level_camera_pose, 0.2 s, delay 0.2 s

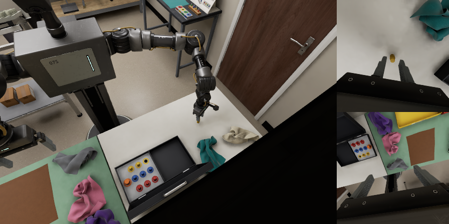R -393 531 176, 0 100 0, -89 0 -45, 110. L 243 930 572, 11 99 -9, -63 0 -78, 34. Base. Camera 1835, 4 84 55, 100 -5 0
R402633294500600500411500455110 L561733393511599491437500422034 B500500500

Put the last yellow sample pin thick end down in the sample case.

L561739393511599491437500422034
